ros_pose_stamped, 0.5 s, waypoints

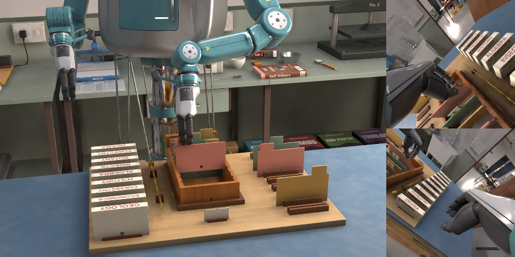R 422 -111 242, 0 0 -100, 87 49 0, 25, tips 15 27 125, 21 66 125, 4 67 125. L 444 231 153, -3 -1 -100, -92 -39 3, 0, tips 16 -40 124, 20 -53 124, 5 -52 124. Base. Camera 1687 703 690, -88 -32 -36, -33 94 -3
right_pose: {position: {x: 0.4221, y: -0.1113, z: 0.2423}, orientation: {x: -0.507, y: -0.862, z: -0.001, w: 0.000}}
right_gripper: {position: 0.0247}
right_thumb: {thumb_x: 0.0148, thumb_y: 0.0270, thumb_z: 0.1247}
right_index: {index_x: 0.0211, index_y: 0.0664, index_z: 0.1252}
right_middle: {middle_x: 0.0042, middle_y: 0.0670, middle_z: 0.1252}
left_pose: {position: {x: 0.4445, y: 0.2308, z: 0.1527}, orientation: {x: 0.834, y: -0.551, z: -0.008, w: 0.012}}
left_gripper: {position: 0.0000}
left_thumb: {thumb_x: 0.0159, thumb_y: -0.0400, thumb_z: 0.1240}
left_index: {index_x: 0.0203, index_y: -0.0534, index_z: 0.1240}
left_middle: {middle_x: 0.0045, middle_y: -0.0522, middle_z: 0.1235}
base: {forward: 0.0000, left: 0.0000, turn_left: 0.000}

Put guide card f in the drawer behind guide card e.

right_pose: {position: {x: 0.4221, y: -0.1115, z: 0.2428}, orientation: {x: -0.507, y: -0.862, z: -0.001, w: 0.000}}
right_gripper: {position: 0.0252}
right_thumb: {thumb_x: 0.0152, thumb_y: 0.0262, thumb_z: 0.1243}
right_index: {index_x: 0.0210, index_y: 0.0658, index_z: 0.1255}
right_middle: {middle_x: 0.0042, middle_y: 0.0665, middle_z: 0.1252}
left_pose: {position: {x: 0.4451, y: 0.2308, z: 0.1182}, orientation: {x: 0.834, y: -0.552, z: -0.008, w: 0.012}}
left_thumb: {thumb_x: 0.0161, thumb_y: -0.0536, thumb_z: 0.1191}
left_index: {index_x: 0.0200, index_y: -0.0459, index_z: 0.1209}
left_middle: {middle_x: 0.0050, middle_y: -0.0466, middle_z: 0.1204}
base: {forward: 0.0000, left: 0.0002, turn_left: 0.000}
